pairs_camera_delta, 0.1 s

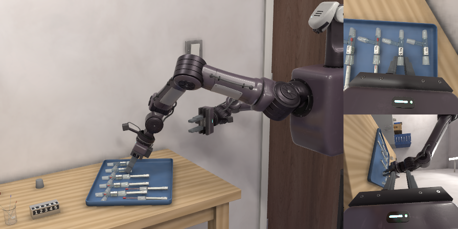R 81 45 1730, -65 21 -73, -3 -97 -26, 30. L -164 206 1652, -47 85 24, 6 -25 97, 18. Camera 633, -3 -97 -25

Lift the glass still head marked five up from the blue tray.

R: position x=+0 y=+0 z=+0 | L: position x=+2 y=-22 z=-6 rotation rx=+0.0 ry=+0.0 rz=+0.1 grip=-18
